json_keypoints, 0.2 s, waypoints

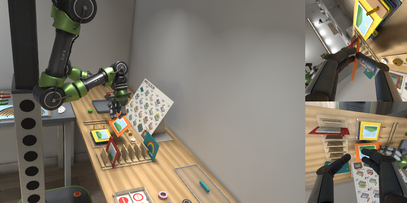R 301 -174 1036, 1 25 -97, -15 96 24, 25, tips 0 -22 146, 12 20 147, -12 21 147. L 342 1 921, -44 -80 -41, 63 5 -78, 0, tips 0 7 144, 12 -7 146, -12 -7 146. Base. Camera -90 -1306 1629, 42 82 -39, 91 -40 12
{"right": {"points": [299.7, -203.6, 1152.0, 304.7, -195.2, 1030.3, 297.9, -152.1, 1041.3], "thumb": [0.0, -21.6, 145.6], "index": [11.5, 20.4, 146.7], "middle": [-11.5, 20.5, 146.6]}, "left": {"points": [395.4, 96.6, 969.3, 348.7, 1.0, 912.9, 336.1, 0.1, 928.4], "thumb": [0.0, 7.5, 144.2], "index": [11.5, -6.9, 145.9], "middle": [-11.5, -6.9, 146.1]}, "base": [0.0, 0.0, 0.000]}

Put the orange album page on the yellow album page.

{"right": {"points": [300.1, -203.5, 1151.8, 304.5, -195.3, 1030.1, 298.0, -152.1, 1041.1], "thumb": [0.0, -21.6, 145.5], "index": [11.5, 20.5, 146.7], "middle": [-11.5, 20.8, 146.6]}, "left": {"points": [372.2, 107.2, 951.1, 315.5, 11.9, 904.2, 306.4, 10.6, 922.1], "thumb": [0.0, -0.8, 140.8], "index": [11.5, -0.2, 143.2], "middle": [-11.5, -0.3, 143.5]}, "base": [0.2, -0.2, 0.000]}
